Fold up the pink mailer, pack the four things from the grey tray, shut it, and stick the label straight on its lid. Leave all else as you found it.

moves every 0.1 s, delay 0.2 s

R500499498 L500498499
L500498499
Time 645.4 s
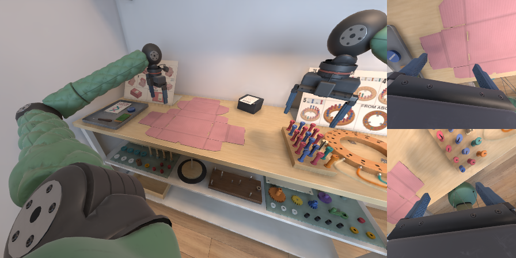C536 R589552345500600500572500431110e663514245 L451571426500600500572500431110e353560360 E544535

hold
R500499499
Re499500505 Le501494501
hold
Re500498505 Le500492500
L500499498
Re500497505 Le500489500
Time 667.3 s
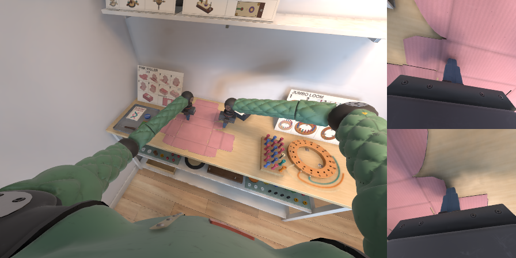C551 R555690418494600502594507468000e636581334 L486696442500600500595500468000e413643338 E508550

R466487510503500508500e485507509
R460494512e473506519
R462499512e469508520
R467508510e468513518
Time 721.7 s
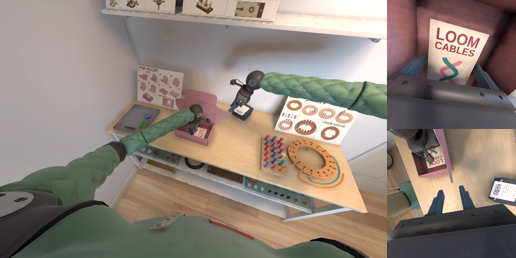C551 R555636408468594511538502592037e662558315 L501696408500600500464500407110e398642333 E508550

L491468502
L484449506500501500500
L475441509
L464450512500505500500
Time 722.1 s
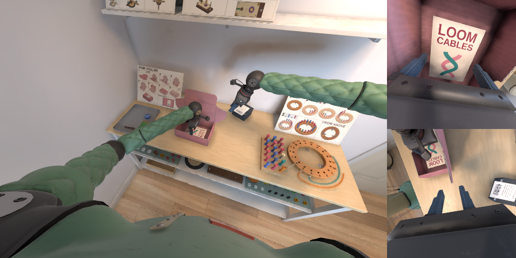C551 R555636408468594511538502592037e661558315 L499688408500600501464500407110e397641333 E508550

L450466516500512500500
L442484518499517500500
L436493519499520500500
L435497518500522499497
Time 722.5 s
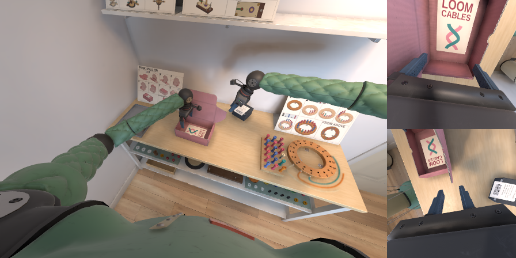C551 R555636408468594511538502592037e661558315 L482671414500600501453500412110e385632337 E508550

L434499516500524500500
L434499513500527500487
L434500508500531500500
L433501504500534500488
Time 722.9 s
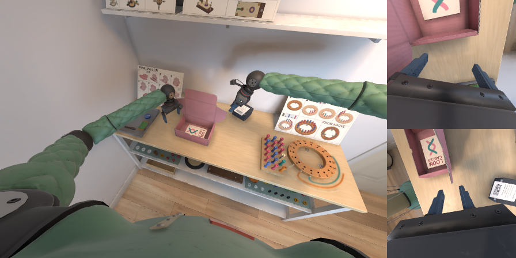C551 R555636408468594511538502592037e662558315 L457670421500600500427500431098e368621333 E508550

L435501500500536500500
L434500500500537500488
L438500499500537500500
L438504499500536500490
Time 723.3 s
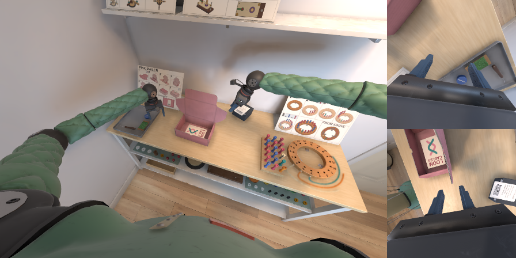C551 R555636408468594511538502592037e662558315 L429671423500600500403500474075e350610326 E508550

L444511499500533500500
L456522499500526500500
L478534498501514500500
L494534498
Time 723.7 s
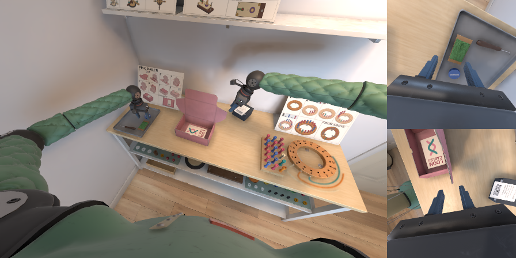C551 R555636408468594511538502592037e663558316 L405674423500600500403500523063e338601318 E508550

L501518499
L501504499500500500500
hold
hold
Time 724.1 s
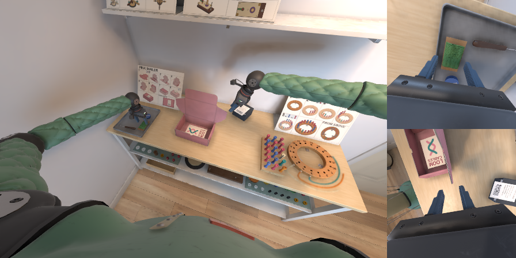C551 R555636408468594511538502592037e663558315 L401685423500600500405500530063e338603315 E508550

L500507499500498501500
L499516500500497501500
L500518500
L500513500501499500500
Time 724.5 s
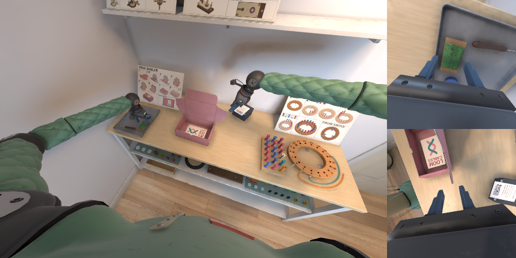C551 R555636408468594511538502592037e663558316 L401688423500600500404500529063e338604316 E508550

L501510499
L501509498
L501506498
hold
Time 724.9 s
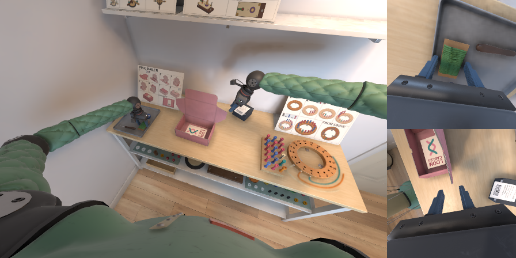C551 R555636408468594511538502592037e663558315 L401694423500600500404500527063e340607316 E508550

hold
L501498499500500500475
hold
hold
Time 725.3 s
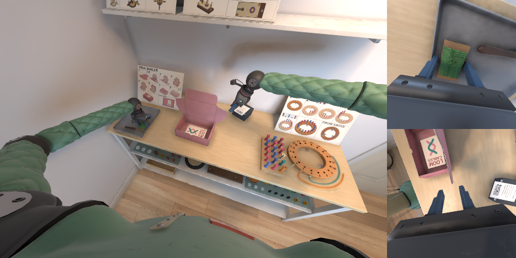C551 R555636408468594511538502592037e663558315 L401696423500600500404500528063e340608316 E508550

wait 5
L502497499
hold
hold
hold
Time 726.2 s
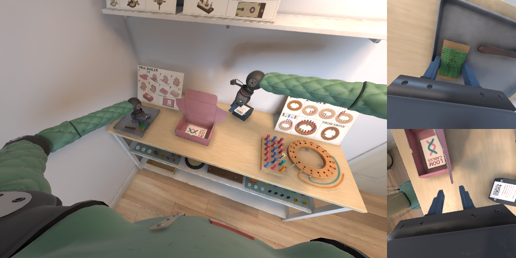C551 R555636408468594511538502592037e663558315 L401695423500600500404500528051e341608316 E508550

L507479499500496500500
L515461499500490500500
L530455499500480500500
L544462499500471500500
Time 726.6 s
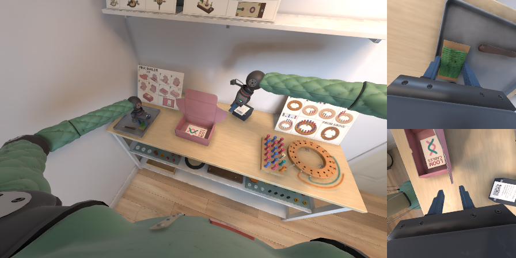C551 R555636408468594511538502592037e663558315 L403690423500600500403500524051e340607316 E508550

L549472499500466500500
L546481500499464500500
L545485500499463500500
L543487499500463500500
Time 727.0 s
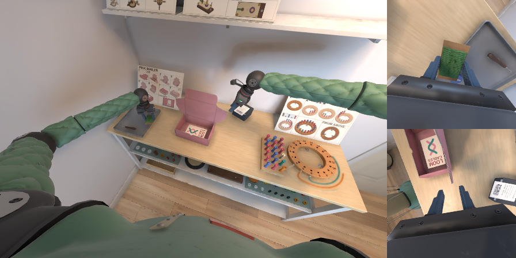C551 R555636408468594511538502592037e662558315 L419677423500600501401500483051e344608320 E508550

L543488498500463501500
L543488498500464500500
L547488498500464500500
L549489497500465500500
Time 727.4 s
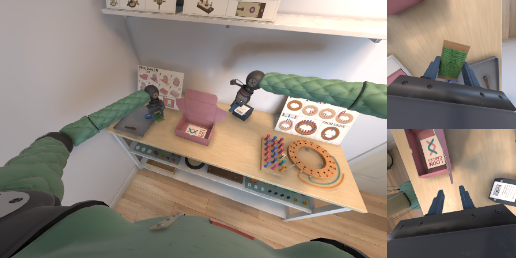C551 R555636408468594511538502592037e662558315 L437672423500600500423499436051e353615325 E508550

L557492493500472500500
L561494488500481500500
L563495485500491500500
L563497483
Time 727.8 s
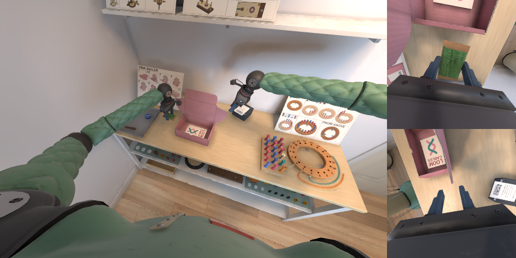C551 R555636408468594511538502592037e662558315 L458669422500600500458500409051e367623331 E508550

L564498481
L564499481500500500500
L563499482
L558503483
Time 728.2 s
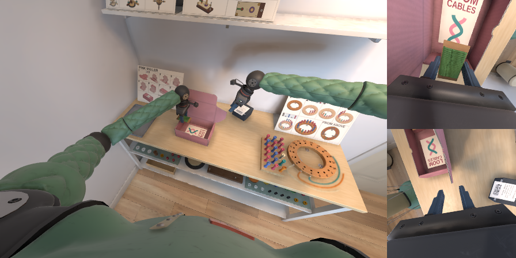C551 R555636408468594511538502592037e662558315 L484668415500600500463500407051e383629337 E508550

L545518486
L529535490
L513548495
L503551497
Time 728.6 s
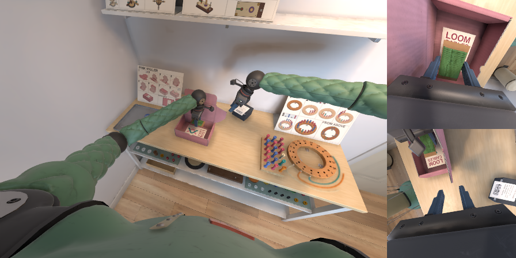C551 R555636408468594511538502592037e661558315 L505674409499600499463499407051e399634341 E508550

L498538499
L499523499
L500507500
L500502499
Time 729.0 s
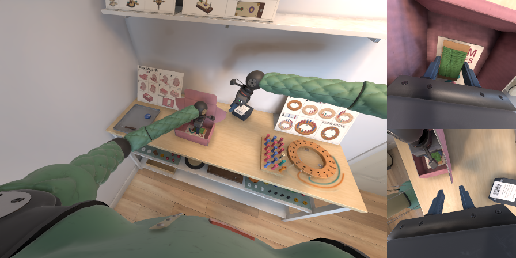C551 R555636408468594511538502592037e661558315 L508692408500600499463499407051e403640337 E508550

hold
hold
hold
hold
L498498499
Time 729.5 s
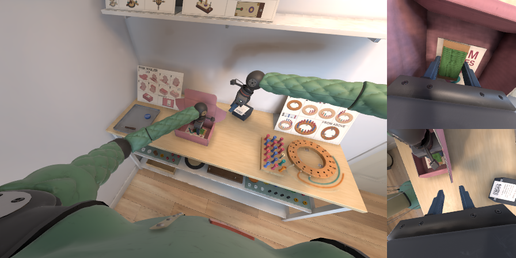C551 R555636408468594511538502592037e661558315 L508693409500600499463499407051e404641337 E508550

L497498500
hold
hold
L499499499
hold
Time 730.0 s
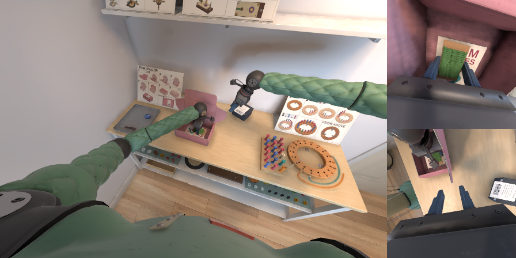C551 R555636408468594511538502592037e661558315 L507693409500600499463499407051e403641337 E508550

L499499499500500500510
L499498499500500500508
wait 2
L495490500
L488472501
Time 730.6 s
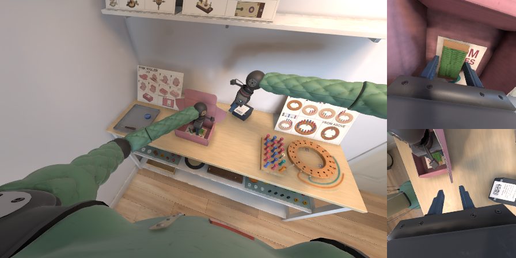C551 R555636408468594511538502592037e661558315 L507693409500600499463499407059e403641337 E508550

L478457503
L467451504
L458457507
L450467510
